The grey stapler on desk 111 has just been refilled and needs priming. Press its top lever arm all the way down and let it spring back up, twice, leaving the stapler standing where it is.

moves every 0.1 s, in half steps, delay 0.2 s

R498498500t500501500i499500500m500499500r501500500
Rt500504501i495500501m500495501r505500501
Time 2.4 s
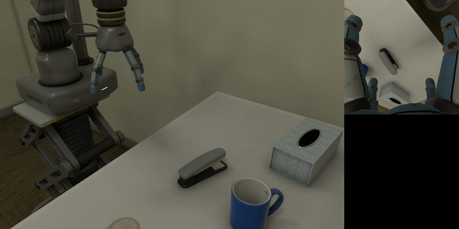C529 R466565411500600501563500578126t500427623i572500623m500572623r428500623e422493460

Rt500521505i479500505m500479505r521500505
Rt500534506i479500505m500479505r521500505
Rt500534504i479500503m500479503r521500503
Rt500534499i479500501m500479501r521500501
Rt500532495i480500500m500480500r520500500
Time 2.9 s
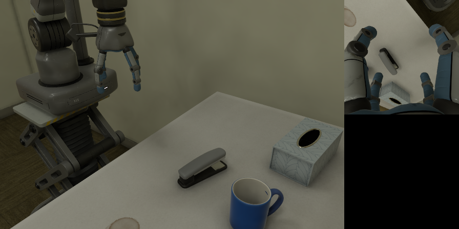C529 R466565411499600501563500578089t500453629i555500628m500555628r445500628e422493460

Rt500526494i483500500m500483500r517500500
Ri484500499m500484499r516500499
Ri485500498m500485498r515500498
Ri485500498m500485498r515500498
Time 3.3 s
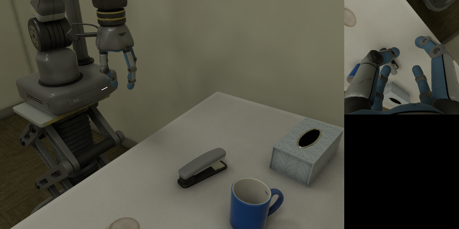C529 R466565411499600501563500578026t500491624i531500628m500531628r469500628e422493460

Ri486500497m500486497r514500497
Ri486500497m500486497r514500497
Ri489500497m500489497r511500497
hold
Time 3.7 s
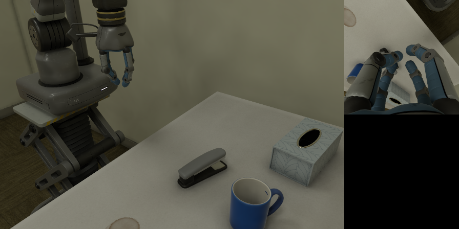C529 R466565411499600501563500578008t500493623i514500625m500514625r486500625e422493460

hold
R496496501i497500499m500498499r503500499
R494496501
hold
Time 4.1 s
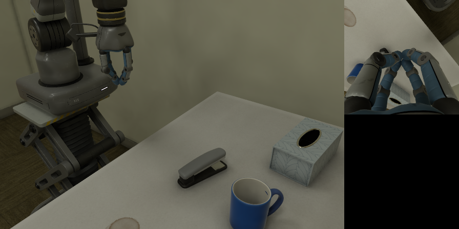C529 R466565411499600501563500578002t500493623i509500624m500508624r491500624e422493460

hold
R502498500500502500500
R518506499500514498500
R536516499499528496500
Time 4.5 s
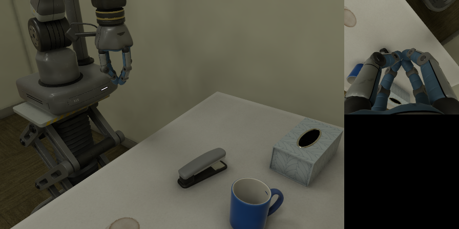C529 R466564411499600501563500578002t500493623i509500624m500508624r491500624e422493460

R552524498499534494500
R560526497499534494500
R562530497499534494500
R560532497501534494500
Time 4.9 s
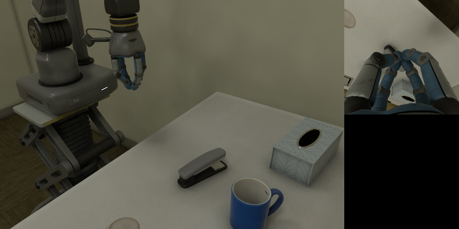C529 R475569410502600500578498563002t500493623i509500624m500508624r491500624e426496458

R560532497501534494500
R560532497499534494500
R558534497499534494500
R558536497499534494500
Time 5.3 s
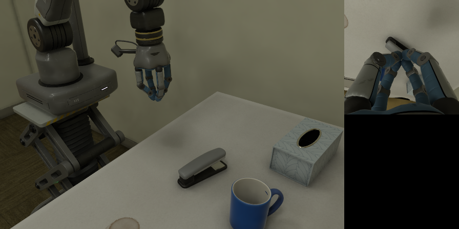C529 R489576409505600499591495541002t500493623i509500624m500508624r491500624e435502454

R558538495499534494500
R556538498499532494500
R554540498499534494500
R552542496499534494500
